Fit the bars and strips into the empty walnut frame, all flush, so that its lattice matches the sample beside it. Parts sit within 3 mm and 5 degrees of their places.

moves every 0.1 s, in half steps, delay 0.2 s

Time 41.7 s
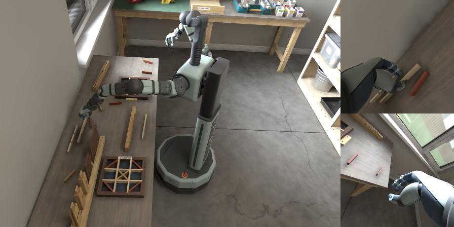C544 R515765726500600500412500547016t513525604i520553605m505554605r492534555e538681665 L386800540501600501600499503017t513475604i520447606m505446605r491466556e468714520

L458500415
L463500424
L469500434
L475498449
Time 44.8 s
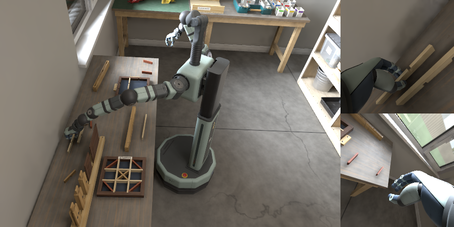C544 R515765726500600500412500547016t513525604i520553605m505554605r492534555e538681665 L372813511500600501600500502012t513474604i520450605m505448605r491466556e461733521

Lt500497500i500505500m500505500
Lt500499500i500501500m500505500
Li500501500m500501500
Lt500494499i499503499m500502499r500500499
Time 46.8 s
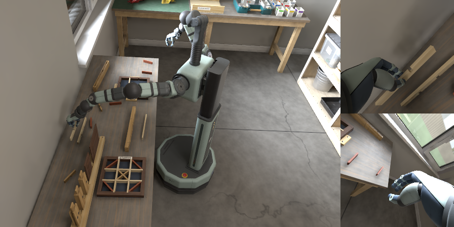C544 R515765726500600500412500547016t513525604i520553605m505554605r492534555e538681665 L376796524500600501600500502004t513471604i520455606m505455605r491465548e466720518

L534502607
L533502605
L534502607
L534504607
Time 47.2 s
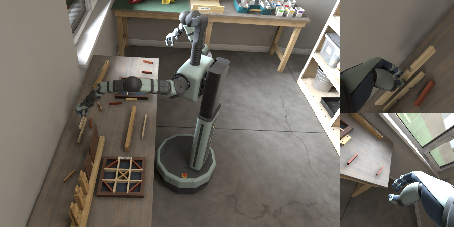C544 R515765726500600500412500547016t513525604i520553605m505554605r492534555e538681665 L383797547500600500600500502004t513471604i520455606m505455605r491464547e465713524

L534504607
L534502607
L534502607e482496569
L534502607
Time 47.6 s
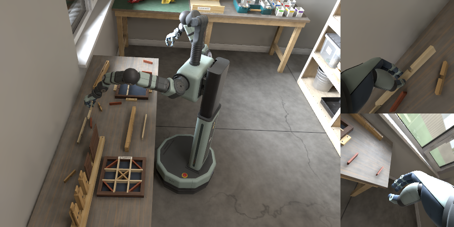C544 R515765727500600500412500547016t513525604i520553605m505554605r492534555e538681665 L390798570500600500600500502004t513471604i520455606m505455605r491464547e462709535

L534502607502500499500
L534502607
L533502603
L533504603
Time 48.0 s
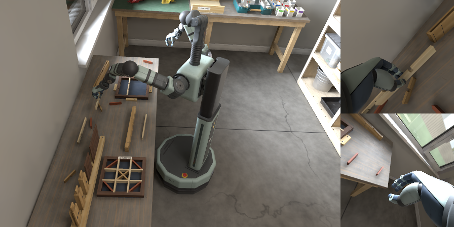C544 R515765727500600500412500547016t513525604i520553605m505554605r492534555e538680665 L397799594500600501600500502004t513471604i520455606m505455605r491464547e459708551

L532502601
L530502593
L525502580
L520500563
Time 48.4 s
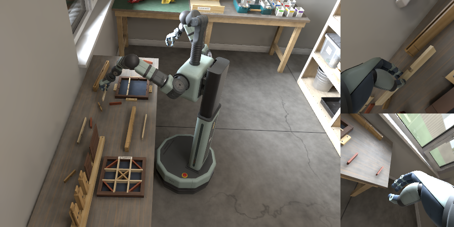C544 R515765727500600500412500547016t513525604i520553605m505554605r492534555e538680665 L404800616500600501600500502004t513471604i520455606m505455605r491464547e460709570

L515500546
L509500522
hold
hold
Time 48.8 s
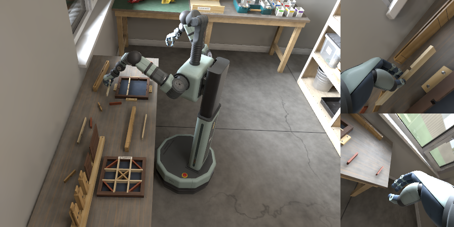C544 R515766727500600500412500547016t513525604i520553605m505554605r492534555e538680665 L408800629500600500600500502004t513471604i520455606m505455605r491464547e462711583

hold
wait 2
L499498496
L498498494
hold
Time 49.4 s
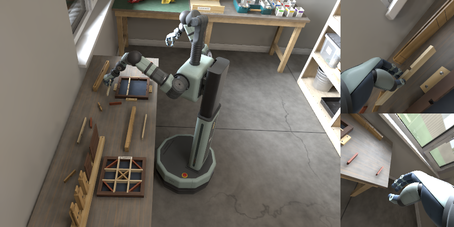C544 R515765727500600500412500547016t513525604i520553605m505554605r492534555e538680665 L408800629500600501600500502004t513471604i520455606m505455605r491464547e462711583

hold
hold
B497498500
B490491500
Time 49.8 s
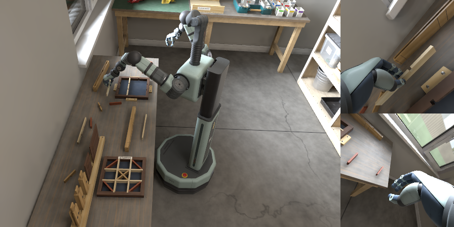C544 R515765727500600500412500547016t513525604i520553605m505554605r492534555e538680665 L407800629500600501600500502004t513471604i520455606m505455605r491464547e462711582

L504496499500500500500 B480481500
B470472499
L514492504 B463465499
B458461499
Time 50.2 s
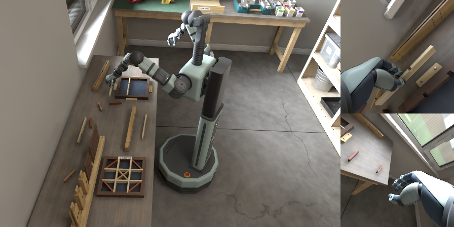C544 R522765728501600500412501547016t513525604i520553605m505554605r492534555e544680666 L414801630501600501600499502004t513471604i520455606m505455605r491464547e468711583

B456459499
B457460499
B462464500
B468470500
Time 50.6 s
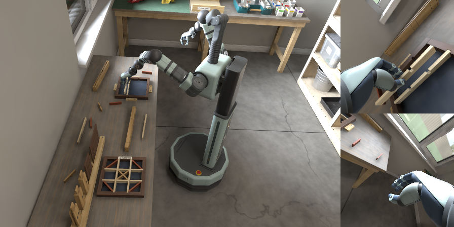C544 R552765736500600500412500548016t513525604i520553605m505554605r492534555e574680674 L443800638500600501600500502004t513471604i520455606m505455605r491464547e497711592

B476478499
B486487499
hold
hold
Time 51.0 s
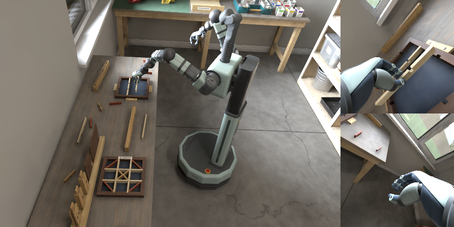C544 R566766740500600500412500548016t513525604i520553605m505554605r492534555e587681677 L458800643500600500600500502004t513471604i520455606m505455605r491464547e510712595

hold
hold
hold
hold
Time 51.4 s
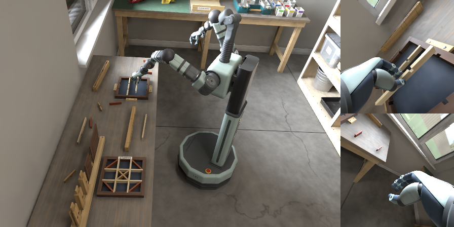C544 R565766740501600500412501548016t513525604i520553605m505554605r492534555e588681677 L456801642501600501600499502004t513471604i520455606m505455605r491464547e512712596

hold
hold
L499510498503500501500
L501518497
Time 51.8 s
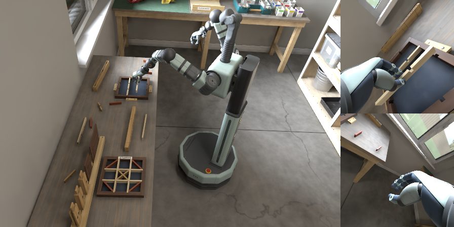C544 R566765740500600500412500548016t513525604i520553605m505554605r492534555e589680678 L458800642500600501600500502004t513471604i520455606m505455605r491464547e512711596

L503522497503500501500
L501520497503500501500
L501512497503500501500
Lt500488496m500505498
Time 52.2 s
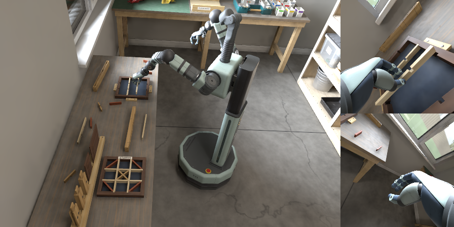C544 R566765740500600500412500548016t513525604i520553605m505554605r492534555e589680678 L458804642499600502600501502004t513471604i520455606m505455605r491464547e511713596

hold
L502498499
hold
L504500499496498501500
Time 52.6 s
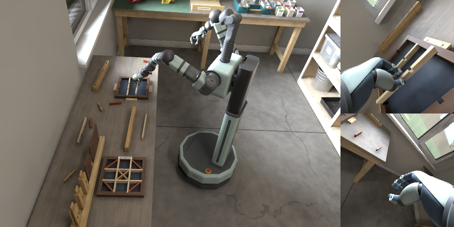C544 R566765740500600500412500548016t513525604i520553605m505554605r492534555e589680678 L457805642499600503600501502004t512471604i520455606m505454606r491464547e511714596

L504500499494498502500
L504502499496498501500
L501504497
L499504498
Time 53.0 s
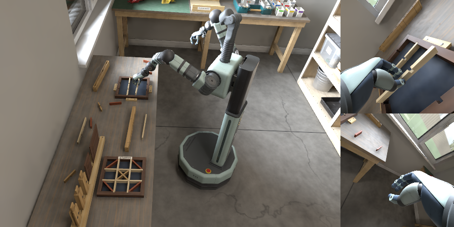C544 R566765740500600500412500548016t513525604i520553605m505554605r492534555e589680678 L458806643498600501600502503004t512470604i520455605m506454606r491464547e511714597

L500502500500498500500
hold
L503500501500500500500t502488496m499506497
L503502501502500499500
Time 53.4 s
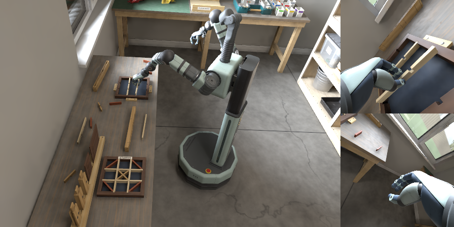C544 R566765740500600500412500548016t513525604i520553605m505554605r492534555e589680678 L458807643498600500600502504004t512470604i520455605m506454606r491464547e511715598

L504504499504500501500
L501504496504502501500
L499504496
L501506496
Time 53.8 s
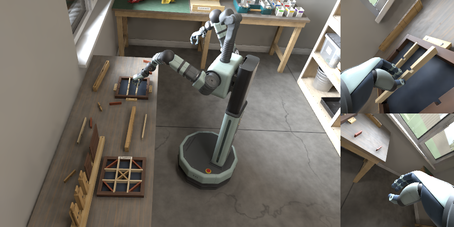C544 R566765740500600500412500548016t513525604i520553605m505554605r492534555e589680678 L458807643497600502600503504003t512470604i520455605m505454605r491464547e511716598

hold
hold
R501498497 L501500497
L503494497
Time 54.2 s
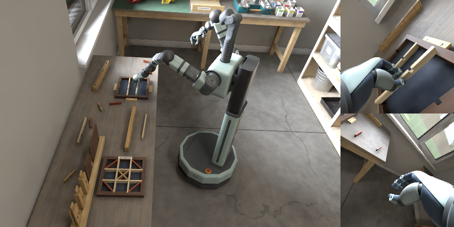C544 R566765740500600500412500548016t513525604i520553605m505554605r492534555e589680678 L458807643497600502600502503003t512471604i520455605m505454605r491464547e511715597

L503490497
L501486497
L501490497
L501494497
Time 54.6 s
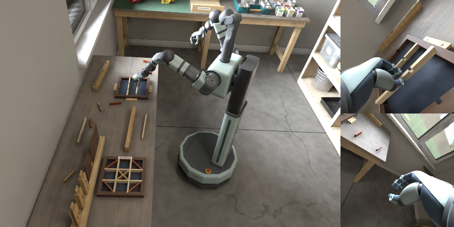C544 R566765740500600500412500548016t513525604i520553605m505554605r492534555e589680678 L458806643498600502600502503004t512471604i520455605m505454605r491464547e511715597

hold
hold
L501500497497498503500
L504500499494496506500
L504502499
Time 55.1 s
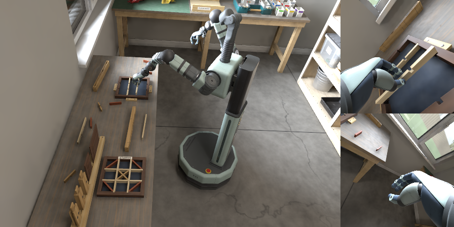C544 R566765740500600500412500548016t513525604i520553605m505554605r492534555e589680677 L458805643498600502600502503004t512471604i520455605m505454605r491464547e511714597

L504504499
L501504497
L501506497
L499504498
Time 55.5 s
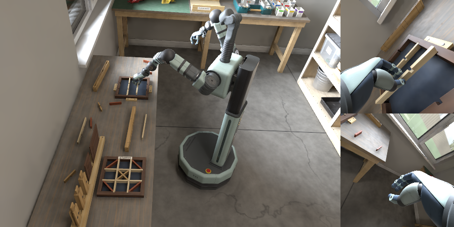C544 R566765740500600500412500548016t513525604i520553605m505554605r492534555e589680677 L458805643495600499600505505004t512471604i520455605m505454605r491464547e512715599

L497502499501498502500
L500500500
L504500501
L504500499502500499500
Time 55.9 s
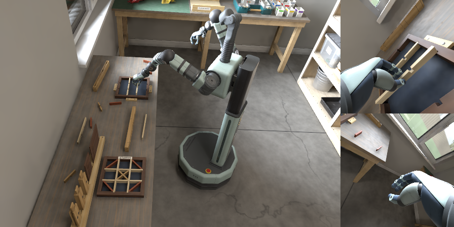C544 R566765740500600500412500548016t513525604i520553605m505554605r492534555e589680677 L457807643495600499600505505004t512471604i520455605m505454605r491464547e512716600

L503502497504500499500
L499502498504502501500
L497502499
L501502497
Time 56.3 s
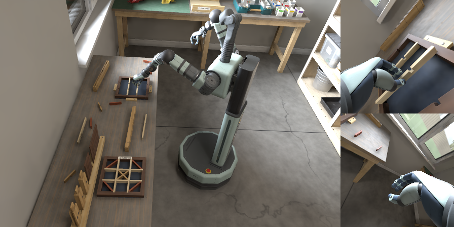C544 R566765740500600500412500548016t513525604i520553605m505554605r492534555e589680677 L458807643495600501600505506004t512471604i520455605m505454605r491464547e511716599

hold
hold
hold
L501500497
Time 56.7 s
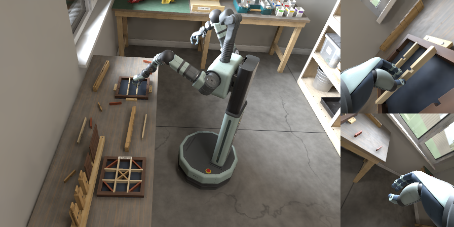C544 R566765740500600500412500548016t513525604i520553605m505554605r492534555e589680677 L458808643494600502600505505004t512471604i520455606m505454605r491464547e511716599

L501506497
L501508497
L501508497
L501510497
L502510499
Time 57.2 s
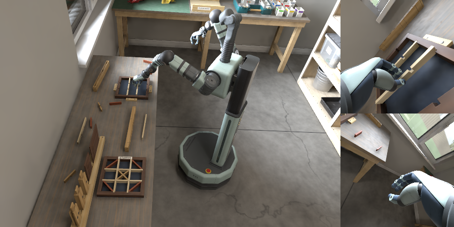C544 R566765740500600500412500548016t513525604i520553605m505554605r492534555e589680677 L458809643494600502600505505004t512471604i520455606m505454605r491464547e511717599

L502508499
L501508497
L501506497
hold
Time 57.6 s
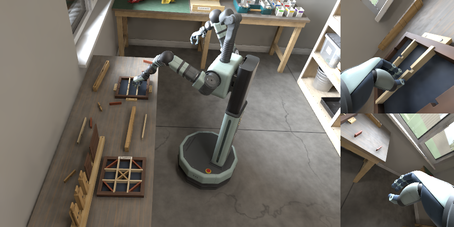C544 R566765740500600500412500548016t513525604i520553605m505554605r492534555e589680677 L458811643494600502600505505004t512471604i520455606m505454605r491464547e511718600

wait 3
L502500499
hold
hold
Lt501494499i499504499m500503499
Lt500501500i500501500m500501500
Li500499500m500499500
hold
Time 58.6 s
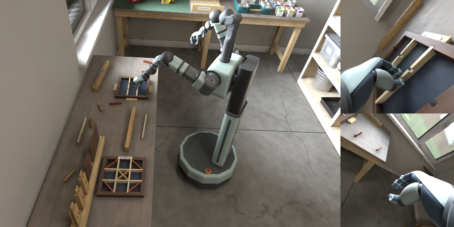C544 R566765740500600500412500548016t513525604i520553605m505554605r492534555e589680677 L458812643494600502600506505004t512471604i520455606m505454605r491464547e510719600

Lt500500499i500499500m500499500
L502500499t500501500i500498500m500498500
Lt500505500i500494500m500494500
Li500493499r500501504
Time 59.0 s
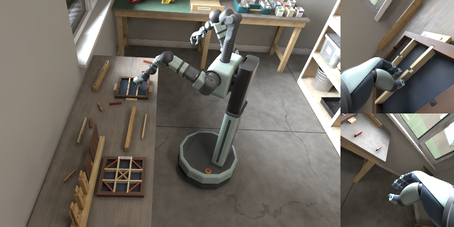C544 R566765740500600500412500548016t513525604i520553605m505554605r492534555e589680678 L458812643494600502600505505007t512473604i520453606m505453606r491464547e510719600

L501498497t501503500
Lt501500500r500501504
L501488497t500498500r500501505
L501470497t500498500
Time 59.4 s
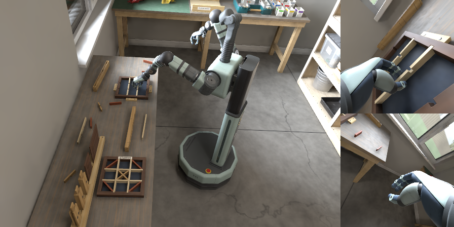C544 R566765740500600500412500548016t513525604i520553605m505554605r492534555e589680677 L458812643494600502600505505017t512477604i520447605m505447606r491465550e510719600

L505450488r500501503
L507434470r500500502
L513444441499502498500
L520470412
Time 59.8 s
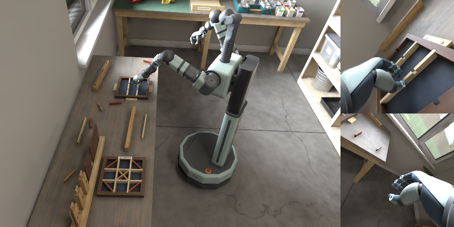C544 R566765740500600500412500548016t513525604i520553605m505554605r492534555e589680677 L458807642494600502600505505016t513475604i520446605m505447606r491466554e511715598

L524490392499502498500
L525500387499504498500e495482399
L524502390e498490396
L524504390499502498500
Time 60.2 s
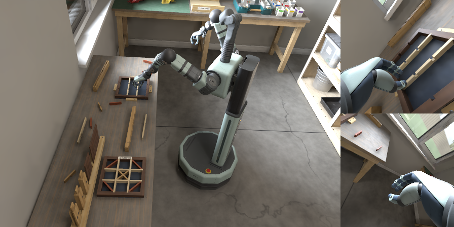C544 R566765740500600500412500548016t513525604i520553605m505554605r492534555e589680678 L462799625495600502600505503016t513475604i520446605m505447606r491466556e512705582

L526502389499502498500
L526502391499502498500
L526502391499502498500
L526502389497502499500
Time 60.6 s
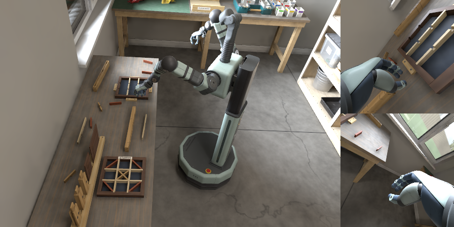C544 R566765740500600500412500548016t513525604i520553605m505554605r492534555e589680678 L467800601497600501600503501016t513475604i520446605m505447606r491466556e513703558

L526502389497502499500
L525502395499502498500
L526506410499504498500e563492440
L522506424e545430517
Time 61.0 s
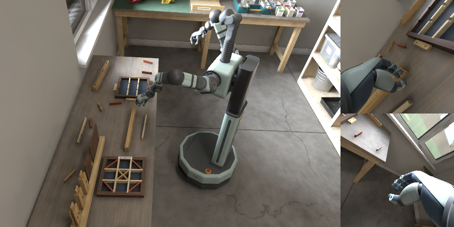C544 R566765740500600500412500548016t513525604i520553605m505554605r492534555e589680678 L472800577498600501600502499016t513475604i520446605m505447606r491466556e523707531

L516498432497502499500e529416552
L515498436e518440545
L515500434e514462529
L516500432500500500500e511474522
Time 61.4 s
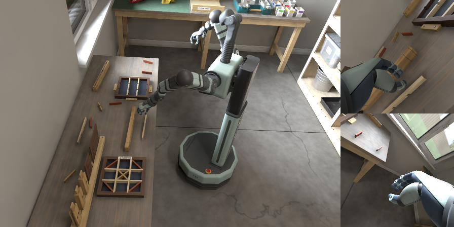C544 R566765739500600500412500548016t513525604i520553605m505554605r492534555e589681678 L477802560499600501600501497016t513475604i520446605m505447606r491466556e534698528

L513500443500502500500e505484517
L511500461e498490513
L507500481
hold
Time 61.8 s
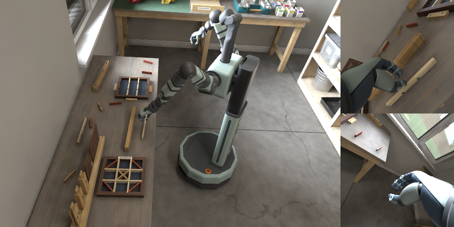C544 R566765739500600500412500548016t513525604i520553605m505554605r492534555e589681678 L479802546500600501600500496016t513475604i520446605m505447606r491466556e536692533

hold
hold
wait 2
L503498501
L503496501
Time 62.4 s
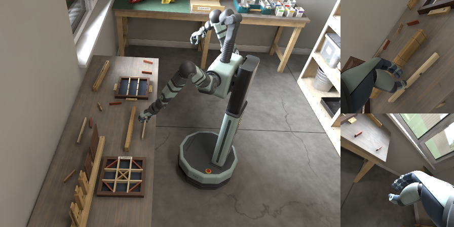C544 R566765739500600500412500548016t513525604i520553605m505554605r492534555e588680678 L480802544500600501600500496016t513475604i520446605m505447606r491466556e536691533

hold
L503498501
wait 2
L501516502e478508511
L501534502e460520519
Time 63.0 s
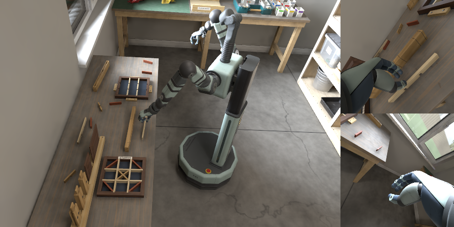C544 R566765739500600500412500548016t513525604i520553605m505554605r492534555e588680678 L480802544500600501600500496016t513475604i520446605m505447606r491466556e536691534

L499540503e454526521
L501538502498500501500e457526518
L503530501e466522513
L502520499e476518510
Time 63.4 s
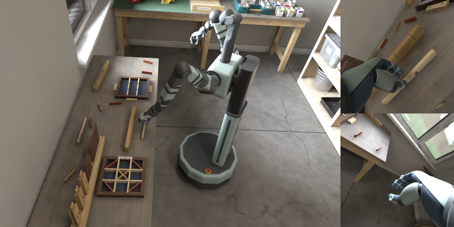C544 R566765740500600500412500548016t513525604i520553605m505554605r492534555e589681678 L479809544500600500600500496016t513475604i520446605m505447606r491466556e529695537

L502510499
hold
hold
Lt500499500m500503499
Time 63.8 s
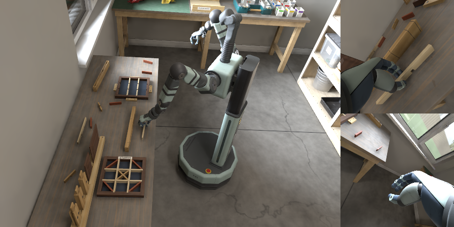C544 R566765739500600500412500548016t513525604i520553605m505554605r492534555e589680678 L479813544500600500600500496016t513475604i520446605m505447606r491466556e524698539

Lt500496500i500503500m500506499
hold
Lt500496500i500504500m500504500
Lt500496500i500504500m500504500
Lt500500501i500504500m500499500
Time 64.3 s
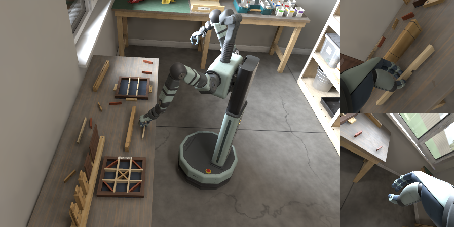C544 R566765740500600500412500548016t513525604i520553605m505554605r492534555e589680678 L479813544500600500600500496009t513472604i520449605m505452605r491466556e524698539

Lt500501500i500504500m500499500
Li500504501
Lt500497499i500499500m500501500
Lt501491498i499501499m500503499r500500499
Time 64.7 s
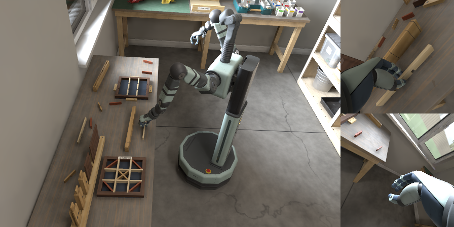C544 R566765740500600500412500548016t513525604i520553605m505554605r492534555e589680678 L479813544500600500600500496007t513472605i520453605m505452605r491466556e524698539

Lt501487497i499503498m500505498r500500497
Lt501487496i499506497m500506497
Lt501489496i499507497
Lt501489496m499507497r500500498
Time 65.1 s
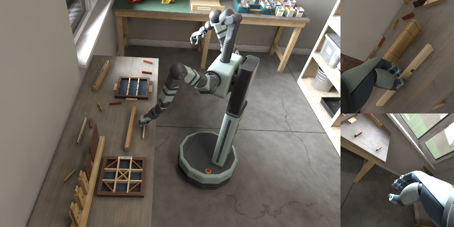C544 R566765739500600500412500548016t513525604i520553605m505554605r492534555e589680678 L479813544500600500600500496004t513469604i520452605m505452605r491466554e524698539

Lr500500498
Lr500500498
hold
L503494501r500500498
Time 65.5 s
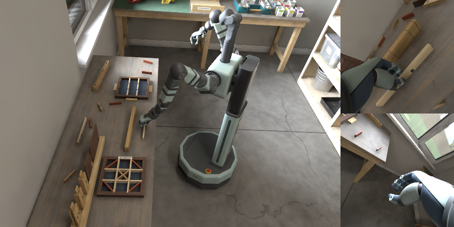C544 R566765739500600500412500548016t513525604i520553605m505554605r492534555e589680678 L479813544500600500600500496004t513469604i520453605m505453605r491466551e524698539

L503480501e502482525
L503460501500502500500e504468547
L501440508500514500500t500488496m500506497r500499498e512456559
L497428522500526500500e516456564
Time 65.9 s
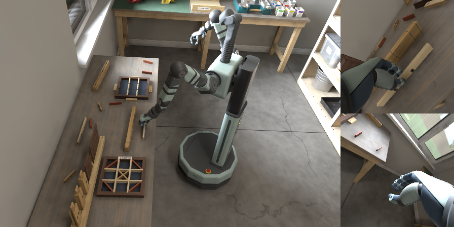C544 R566765739500600500412500548016t513525604i520553605m505554605r492534555e589681678 L479810544500600500600500496004t513469604i520453605m505453605r492466549e525697541

L487440546500534500500e508468565
L480462569500538500500e499484551
L476484581500538500500r500499499e491498537
L472494584500538500500
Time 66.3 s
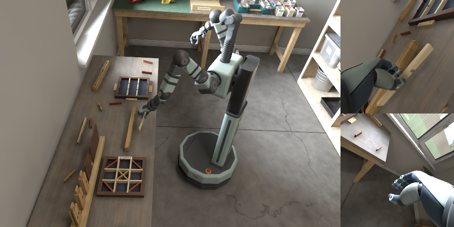C544 R566765740500600500412500548016t513525604i520553605m505554605r492534555e589680678 L477798552500600500597500476004t513469604i520453605m505453605r491465547e527688554

L474498584500538500500
L475498586501538502500
L475498586501538502500
L475498586500538500500
